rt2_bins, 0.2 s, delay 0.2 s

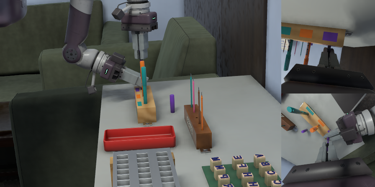R 460 25 152, 0 0 -100, -74 67 0, 8. L 460 24 68, 84 -34 -43, 38 93 0, 9. Base. Camera 165 -1286 466, 20 93 -31, 97 -23 -6

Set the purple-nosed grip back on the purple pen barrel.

0 128 128 120 128 128 128 255 128 128 128 128 128 128 255 128 128 128
